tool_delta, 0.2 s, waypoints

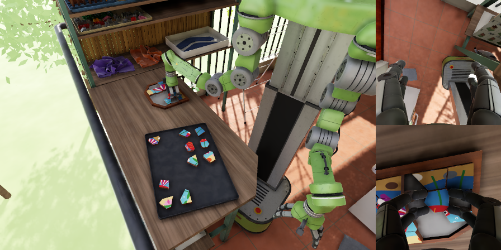R -103 853 1100, 1 100 0, 36 0 -93, 36, tips 18 -26 130, 18 26 131, -18 25 131, -18 -26 131. L 390 833 291, 0 100 0, -73 0 68, 126, tips 18 74 147, 18 -74 147, -18 -74 147, -18 74 147. Base. Camera 872, -1 72 70, 100 1 0

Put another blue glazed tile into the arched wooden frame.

R498503491501499500505t500497500i500503500m500503500r500497500 L500500500500500500500 B500500500
